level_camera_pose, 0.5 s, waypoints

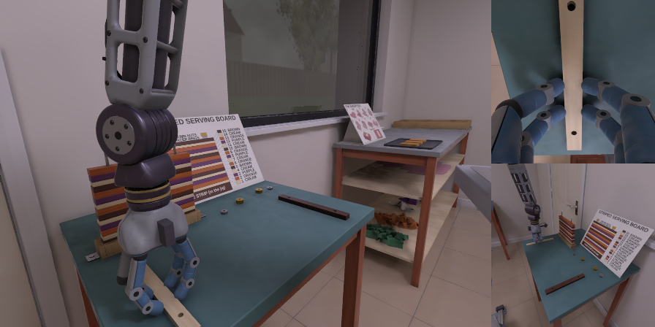R -141 277 323, 1 100 0, 72 0 69, 18, tips 19 -17 146, 18 17 146, -18 17 146, -18 -17 146. Base. Camera 1132, -1 23 97, 100 4 0
R465569331501600500572500569018t500500500i500500500m500500500r500500500 B500500500

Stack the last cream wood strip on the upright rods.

R465565331501600500572500569002t500518492i500475488m500475488r500525488
